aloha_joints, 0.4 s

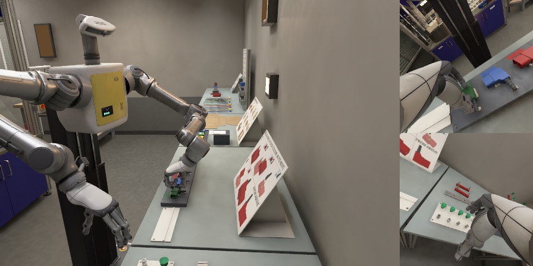R joints 42 109 -76 114 -114 19 -140, 443 -503 1022, 0 0 -100, 100 0 0, 104, tips 9 -10 133, 25 112 135, 6 113 135, -11 113 131. L joints 56 21 -70 97 97 -89 -84, 427 -29 896, -2 4 -100, 97 23 -1, 7, tips 17 -34 122, 18 -67 123, 7 -47 80, -11 -43 71. Torso joints 851. Base. Camera 878 -979 1475, -31 90 -30, 95 32 -3
[0.982, 0.363, -1.230, 1.686, 1.686, -1.555, -1.464, 0.07, 0.017, -0.034, 0.122, 0.018, -0.067, 0.123, 0.007, -0.047, 0.080, -0.011, -0.043, 0.071, 0.733, 1.908, -1.322, 1.995, -1.985, 0.331, -2.439, 1.00, 0.009, -0.010, 0.133, 0.025, 0.112, 0.135, 0.006, 0.113, 0.135, -0.011, 0.113, 0.131, 0.851, 0.000, 0.000, 0.000]

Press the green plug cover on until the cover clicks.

[1.001, 0.322, -1.250, 1.637, 1.692, -1.598, -1.549, 0.00, 0.017, -0.043, 0.120, 0.020, -0.058, 0.120, 0.007, -0.047, 0.076, -0.011, -0.043, 0.067, 0.733, 1.906, -1.323, 1.992, -1.982, 0.331, -2.442, 1.00, 0.009, -0.010, 0.133, 0.025, 0.112, 0.135, 0.007, 0.113, 0.135, -0.011, 0.113, 0.131, 0.851, 0.000, 0.000, 0.000]
